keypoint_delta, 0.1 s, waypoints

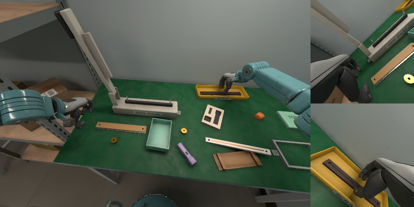R 402 469 528, 0 100 1, 5 -1 100, 32, tips 15 23 124, 21 70 126, 5 71 125. L -277 404 276, 1 100 0, -10 0 -99, 27, tips 17 -18 107, 17 -75 108, 7 -44 74. Base. Camera 512, 0 75 66, 100 0 0

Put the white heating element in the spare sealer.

R500469500501501505500501496t500500500i500499500m500500500 L500500501500500503499500494t500500500i500500500m500501498 B500500500
